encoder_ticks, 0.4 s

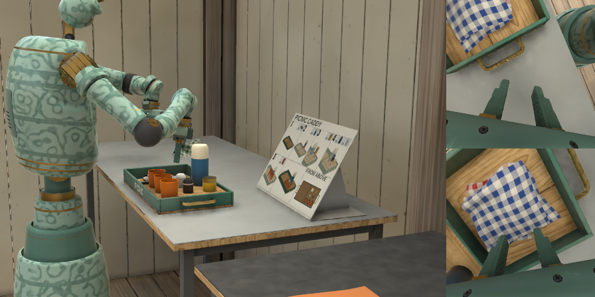R joints 46 40 -46 113 120 -141 -52, 399 -208 99, -13 5 -99, 31 95 0, 39. L joints 79 17 -87 110 112 -102 -6, 342 -17 133, -14 -16 -98, -77 64 1, 36. Torso joints 340. Base. Camera -256 -2318 556, 36 91 -19, 93 -37 0
2568,2502,1520,3329,3409,443,1457,39,2946,2240,1059,3303,3326,891,1982,36,340,0,0,2048

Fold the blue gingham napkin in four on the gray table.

2574,2445,1494,3266,3357,436,1297,39,2946,2244,1065,3272,3355,853,1851,36,340,0,0,2048
